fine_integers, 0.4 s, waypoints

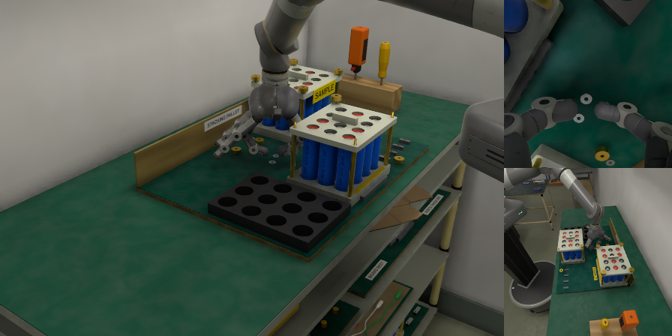R 645 186 34, 1 0 -100, 51 86 1, 19, tips 0 -25 158, 30 123 158, 0 18 159, -30 124 157. Base. Camera -393 843 623, 77 -45 -45, -50 -87 2
64469,18613,3402,8292,30261,88,1935,0,-2471,15767,3034,12341,15771,0,1793,15944,-3034,12446,15727,0,0,0

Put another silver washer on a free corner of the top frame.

64631,18441,1452,8278,30355,48,1761,0,-2180,15758,3034,12471,15641,0,1969,16026,-3034,12501,15663,18,1,2
